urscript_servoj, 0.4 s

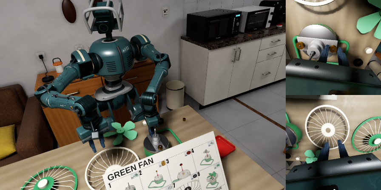R joints 85 50 -75 73 84 -100 19, 546 -362 197, 0 0 -100, 5 -100 0, 28. L joints 89 -11 -106 47 -80 78 -53, 529 -81 94, 0 0 -100, -94 34 0, 28. Torso joints 415. Base. Camera 1121 -482 759, -72 45 -52, 57 81 -9
servoj([1.4813, 0.8741, -1.3041, 1.2716, 1.4592, -1.7388, 0.3354]) # right
rq_move(190) # right
servoj([1.5591, -0.1838, -1.8486, 0.8226, -1.3876, 1.3665, -0.9319]) # left
rq_move(190) # left
set_torso([0.415])
set_base([0.000, 0.000, 0.0000])

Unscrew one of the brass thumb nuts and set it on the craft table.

servoj([1.5437, -0.1829, -1.8149, 0.8204, -1.4277, 1.3823, -1.8250]) # left
set_base([0.000, 0.000, -0.0001])
